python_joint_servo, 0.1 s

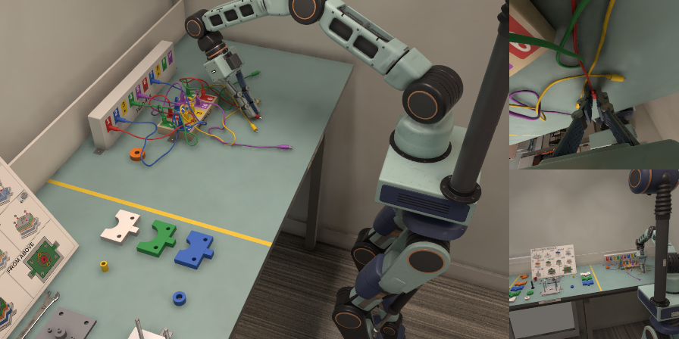R joints 18 64 14 55 -8 100 9, 512 -84 954, -60 15 -79, -25 -97 0, 10. Torso joints 406. Base. Camera 27 1138 1928, 27 -69 -68, -93 -36 0
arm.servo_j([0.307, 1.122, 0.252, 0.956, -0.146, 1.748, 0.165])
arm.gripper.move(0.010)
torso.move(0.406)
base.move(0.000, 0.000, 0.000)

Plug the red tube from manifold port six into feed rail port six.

arm.servo_j([0.307, 1.110, 0.253, 0.959, -0.144, 1.757, 0.165])
arm.gripper.move(0.000)
